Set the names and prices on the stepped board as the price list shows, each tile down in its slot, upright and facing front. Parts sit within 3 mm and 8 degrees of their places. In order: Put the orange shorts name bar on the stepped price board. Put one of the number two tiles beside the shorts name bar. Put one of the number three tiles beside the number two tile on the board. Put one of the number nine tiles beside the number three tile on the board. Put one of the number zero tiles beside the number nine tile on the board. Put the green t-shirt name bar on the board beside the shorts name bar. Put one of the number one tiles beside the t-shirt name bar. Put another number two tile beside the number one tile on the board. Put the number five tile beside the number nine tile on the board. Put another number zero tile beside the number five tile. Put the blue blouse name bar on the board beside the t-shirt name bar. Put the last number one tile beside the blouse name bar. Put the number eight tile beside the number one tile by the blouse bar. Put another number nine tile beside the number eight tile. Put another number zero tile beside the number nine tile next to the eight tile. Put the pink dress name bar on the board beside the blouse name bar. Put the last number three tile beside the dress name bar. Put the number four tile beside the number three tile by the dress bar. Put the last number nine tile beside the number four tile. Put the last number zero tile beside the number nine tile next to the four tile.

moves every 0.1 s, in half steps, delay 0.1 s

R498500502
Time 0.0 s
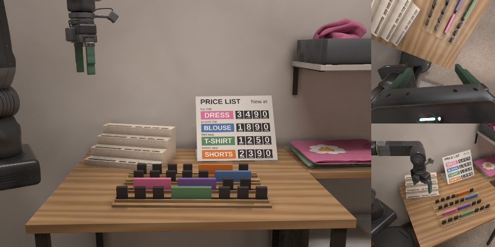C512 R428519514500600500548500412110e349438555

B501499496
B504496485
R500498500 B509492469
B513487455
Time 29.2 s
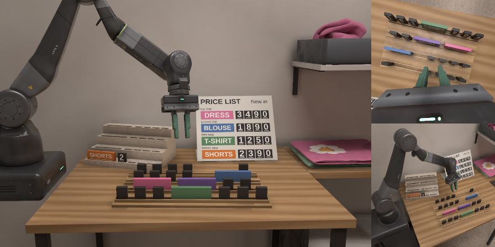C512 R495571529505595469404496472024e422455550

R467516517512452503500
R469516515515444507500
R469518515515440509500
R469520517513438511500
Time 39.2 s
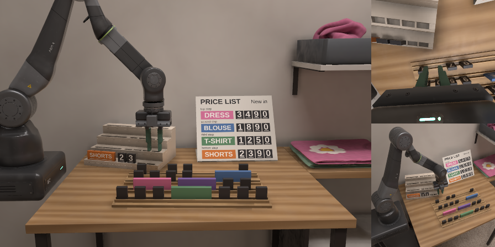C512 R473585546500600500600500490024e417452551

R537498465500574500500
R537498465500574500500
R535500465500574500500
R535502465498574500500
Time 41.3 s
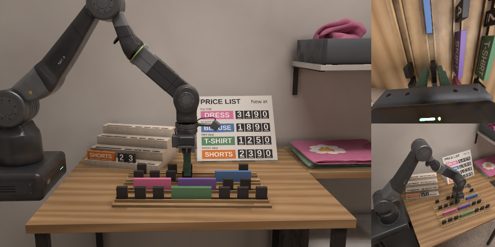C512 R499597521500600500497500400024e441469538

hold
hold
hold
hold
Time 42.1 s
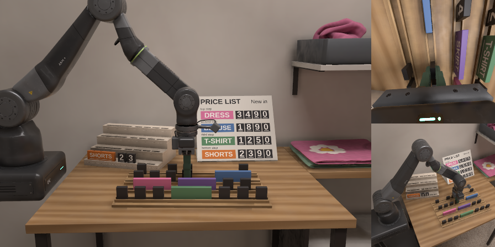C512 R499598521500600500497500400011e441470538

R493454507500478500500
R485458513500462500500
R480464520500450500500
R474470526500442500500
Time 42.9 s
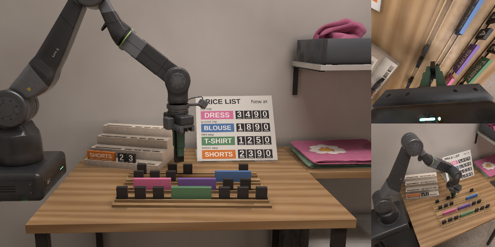C512 R492584529500600500557500418011e428459542

R467492533500432500500
R467496533500434502500
R467498533500434502500
R467500533500432500500
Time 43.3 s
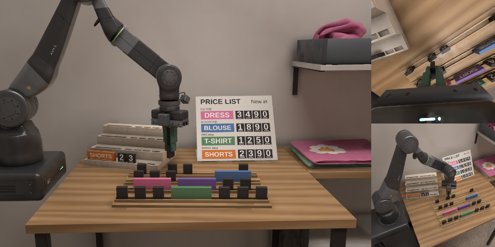C512 R486583536500600500590500456011e423456546

R467500535500432498500
R467500535500432500500
R467502533500432500500
R467504533500432500500
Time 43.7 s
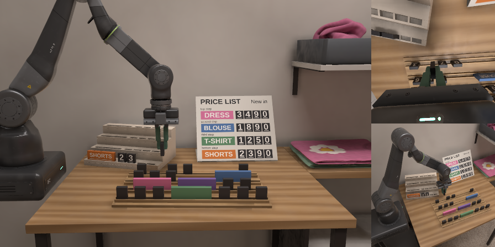C512 R479583544500600500600500505011e419453549

R467506533500432500500
R467508533500434500500
R467510533502434500500
R468512531500432500500
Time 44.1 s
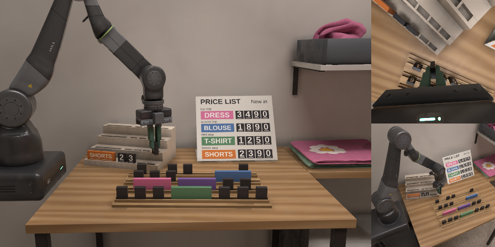C512 R472584551500600500584500553011e416452553

R468512531500432500500
R468514531500438500500
R468518531500448500500
R472522528500462500500
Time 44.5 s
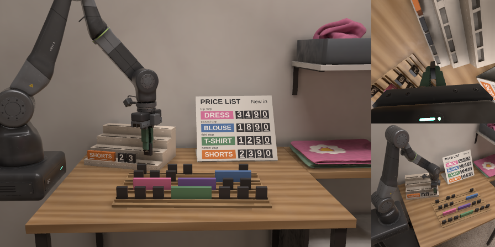C512 R466587557500600500553500585011e414451557

R476526524502474500500
R483526513502486500500
R490524505
hold
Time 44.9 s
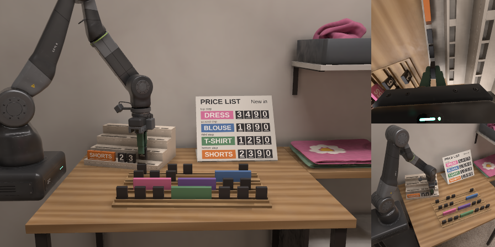C512 R461592563500600500530500596011e415453561

R500504500
hold
hold
R498498498
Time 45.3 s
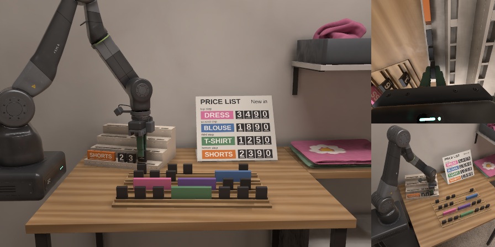C512 R460595563500600500529500596011e417454562

R494498500
R490502501498500500500
R492506501
R494508500
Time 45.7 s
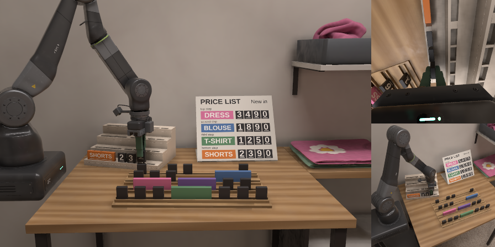C512 R459595563500600500529500596011e417454562

R498510500
R498510500
R500510500
R498512500
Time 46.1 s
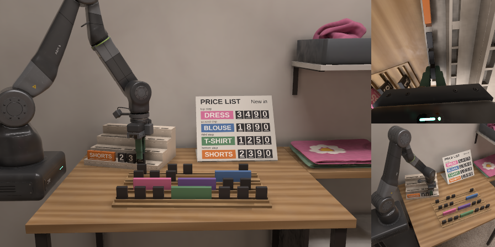C512 R459597563500600499529501596011e418455563

R498508500
R498504500
R498500500
hold
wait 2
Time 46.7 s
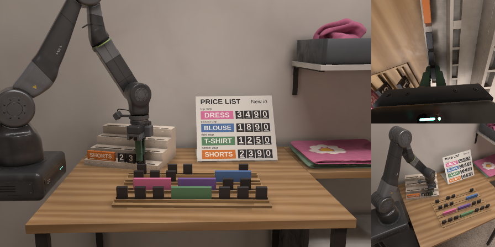C512 R459599563500600499529501596011e419456564

hold
hold
R500500500502500500513
hold
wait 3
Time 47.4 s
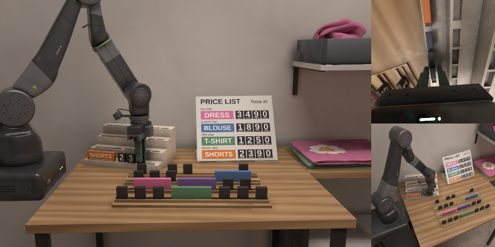C512 R459599563500600500529500596024e420456564

hold
R498492498
R498472498
R498458496500504500500
R501460492500512500500
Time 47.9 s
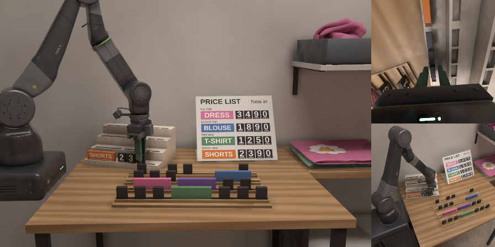C512 R459597563500600500529500596024e418455563

R505470486500524500500
R506476479500540500500
R508480473500552500500
R510484471500562500500
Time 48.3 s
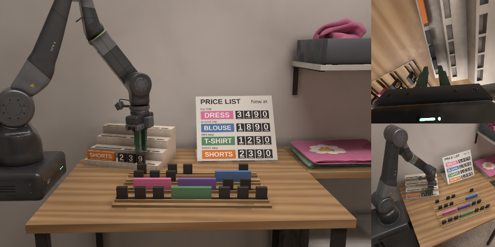C512 R460590560500600500546500589024e413451559

R510488471500566502500
R510490471500568502500
R509492469500568500500
R509492469498568500500
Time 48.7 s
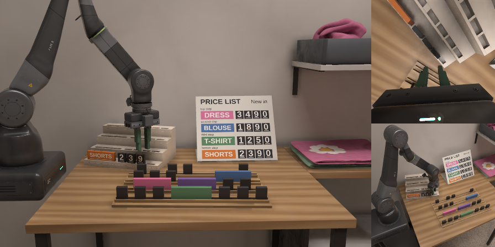C512 R462587555499600500578500562024e412450555

R509494469498568500500
R509494469500568500500
R509496469500566500500
R509496469500566500500
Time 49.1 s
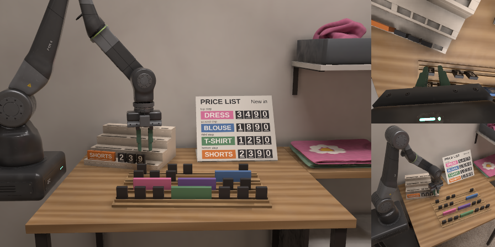C512 R464586549499600500599501516024e413450552

R509498469500568500500
R509498469500568500500
R511498469500568500500
R511500469500568500500
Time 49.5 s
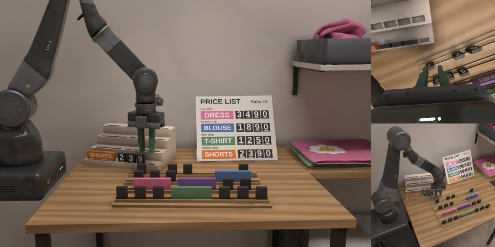C512 R467585542499600501594501466024e415451548

R509500467498568500500
R509500469498566500500
R509502469500566500500
R509504469500568500500
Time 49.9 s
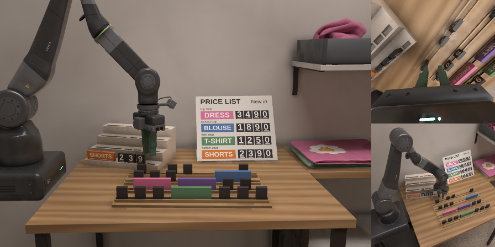C512 R470585535499600500565501424024e417452545

R509504469500566500500
R510506471500560500500
R508510471500552500500
R508514473500538500500
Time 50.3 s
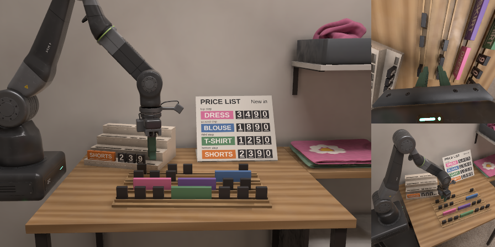C512 R472587528499600501516501401024e420453541

R508518475498522500500
R505524484498510500500
R501524490
R500516496500500498500
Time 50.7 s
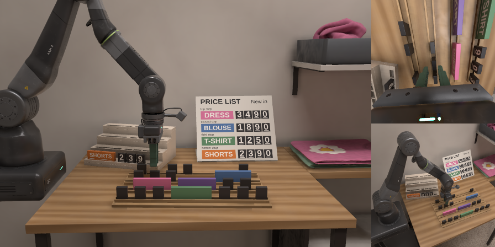C512 R474590523499600500496500400024e424456539

hold
hold
hold
R498516500
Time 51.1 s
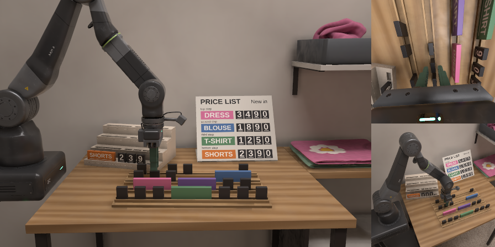C512 R474593522500600500496500400024e426457539

R498532500
R498532500
R500522500500500500476
R498512500
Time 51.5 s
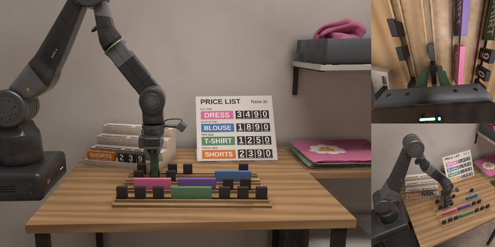C512 R474598522500600500496500400024e430460539

hold
hold
R498494500
R498480500
